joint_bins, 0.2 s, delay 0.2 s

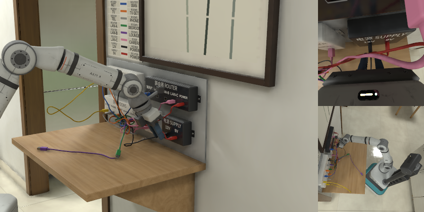R joints -24 25 89 12 37 -21, 659 296 77, 41 31 -86, 60 -80 0, 19. Torso joints 264. Base. Camera 754 -1305 564, -6 97 -23, 100 6 0

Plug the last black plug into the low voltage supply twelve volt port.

130 114 144 131 126 123 61 128 128 128 128
